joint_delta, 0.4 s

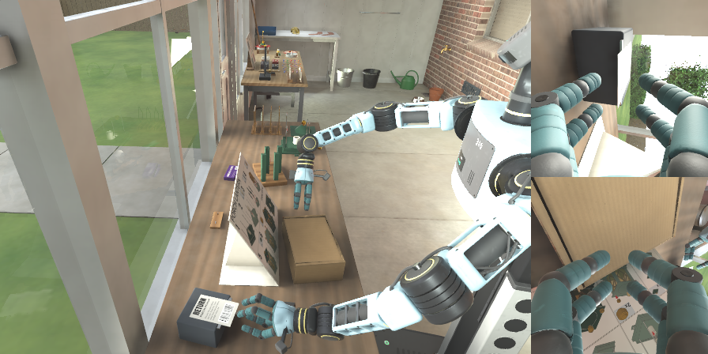R joints 72 34 -89 65 116 -61 -81, 556 -105 156, -4 59 -81, -15 80 59, 17, tips 19 -17 131, 19 17 131, -19 16 131, -19 -16 131. L joints 62 42 -121 67 -51 -49 -24, 638 322 84, 98 -3 -21, 21 -1 98, 36, tips 19 26 131, 19 -26 131, -19 -26 131, -19 26 131. Torso joints 767. Base. Camera 470 888 864, 18 -84 -51, -97 -22 2

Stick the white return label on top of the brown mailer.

R500500500500500500500499t500500500i500500500m500500500r500500500 L483425512362480553560483t500490500i500508500m500510500r500492500 B500500500
